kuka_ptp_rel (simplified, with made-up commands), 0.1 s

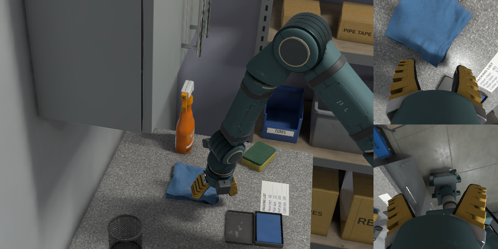R joints -43 37 -10 104 -14 52 44, 459 75 248, 0 0 -100, 0 -100 0, 87. L joints 72 23 -9 121 -119 -12 71, 175 607 52, 21 14 -97, 50 -87 -2, 67. Torso joints 186. Camera -905 384 1058, 78 22 -59, 31 -95 5

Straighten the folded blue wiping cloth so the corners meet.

R: PTP_REL {A1 -0.06, A2 -0.08, A3 0.00, A4 0.06, A5 -0.01, A6 0.01, A7 0.05}
L: PTP_REL {A1 -5.25, A2 1.16, A3 -5.22, A4 -1.91, A5 -8.01, A6 -2.61, A7 8.43}
L: GRIP(65.6)
